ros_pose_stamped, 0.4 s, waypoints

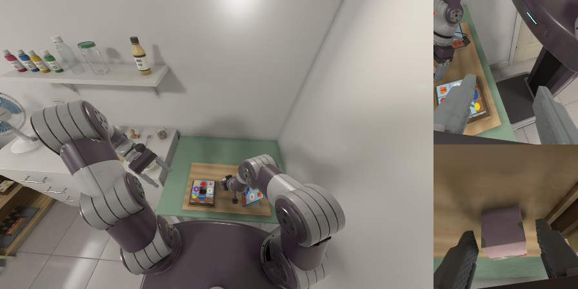R 437 -17 43, 50 24 -83, -44 90 0, 66. L 284 249 342, -31 -73 -60, -89 44 -7, 66. Base. Camera 20 8 870, 65 5 -75, 8 -100 0
right_pose: {position: {x: 0.4366, y: -0.0175, z: 0.0432}, orientation: {x: -0.215, y: 0.932, z: 0.064, w: 0.285}}
right_gripper: {position: 0.0661}
left_pose: {position: {x: 0.2838, y: 0.2491, z: 0.3418}, orientation: {x: 0.459, y: -0.769, z: 0.261, w: 0.360}}
left_gripper: {position: 0.0661}
base: {forward: 0.0000, left: 0.0000, turn_left: 0.000}

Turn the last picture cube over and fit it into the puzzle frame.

right_pose: {position: {x: 0.4374, y: -0.0178, z: 0.0425}, orientation: {x: -0.215, y: 0.932, z: 0.063, w: 0.285}}
right_gripper: {position: 0.0243}
left_pose: {position: {x: 0.2842, y: 0.2493, z: 0.3417}, orientation: {x: 0.459, y: -0.769, z: 0.260, w: 0.361}}
